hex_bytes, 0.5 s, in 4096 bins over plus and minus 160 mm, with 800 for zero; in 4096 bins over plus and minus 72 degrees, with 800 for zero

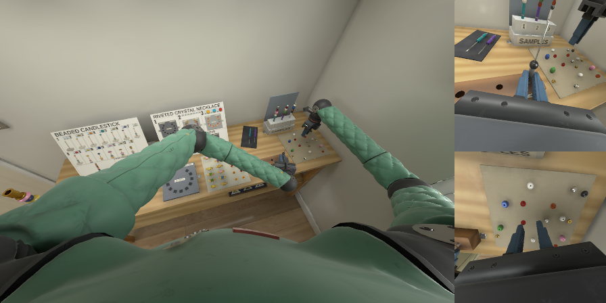R 501 749 646, -1 100 -1, 83 1 56, 26. L 326 773 482, 16 33 93, 98 0 -17, 10. Base. Camera 847, 0 83 56, 100 0 0

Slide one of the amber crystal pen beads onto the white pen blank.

864AA89F0800800800C3B800800800800800800FFB800800800
